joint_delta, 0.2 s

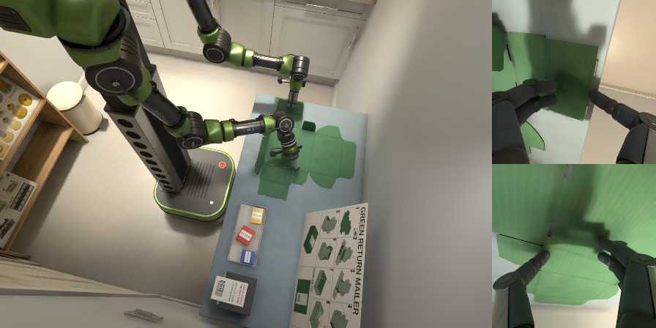R joints -27 12 71 -40 -73 -77, 558 -43 921, 20 15 -97, -48 88 4, 72, tips 0 -45 145, 12 44 146, -12 44 147. L joints 5 8 77 -20 -84 -93, 505 248 910, 0 -34 -94, 0 94 -34, 43, tips 0 30 129, 12 -30 131, -12 -30 131. Torso joints 835. Base. Camera 475 -634 2105, -8 40 -91, 97 22 1

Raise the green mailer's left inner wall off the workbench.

R499502479495517508485t500506500i500494501m500500500 L491503494502498508502t500502502i500500500m500500500 T499 B500500500
